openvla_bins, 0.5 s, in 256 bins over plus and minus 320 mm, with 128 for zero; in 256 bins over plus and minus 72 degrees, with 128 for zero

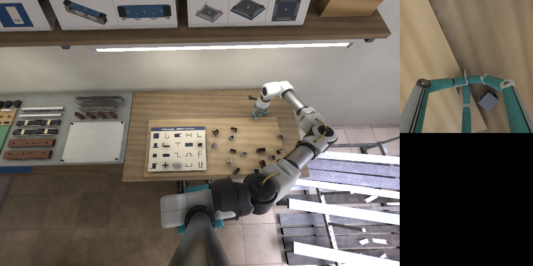R 388 -131 1216, 1 36 93, 78 -59 22, 3, tips 0 -7 199, 7 4 199, -7 4 200. Base. Camera 1976, -1 -36 -93

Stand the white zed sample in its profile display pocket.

124 126 117 128 128 128 0 128 128 128 128 128 128 128 128 128 128 128 128
